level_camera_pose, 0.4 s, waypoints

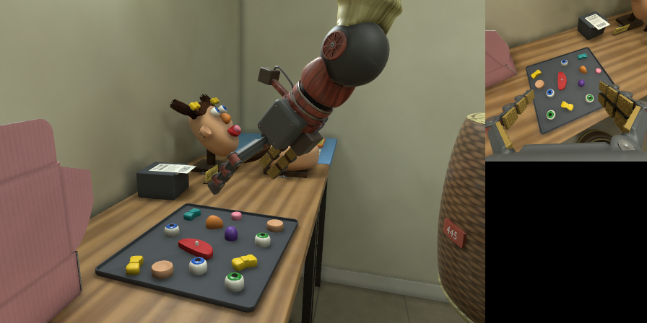R -1 190 588, -51 74 44, 65 -1 76, 132. Camera 360, 0 26 97, 100 0 0
R500547397449574544565499576132

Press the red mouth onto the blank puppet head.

R484565407449574544565499576092
